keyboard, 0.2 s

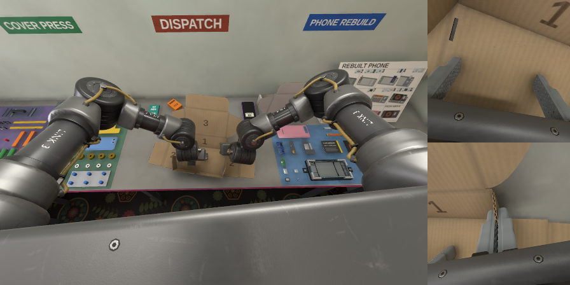R 68 678 374, -15 79 59, 99 13 8, 2. L -89 716 332, 1 95 32, 100 0 -4, 98. Base. Head -6 60. Camera 733, 0 87 50, 100 0 0

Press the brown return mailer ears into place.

R> x2
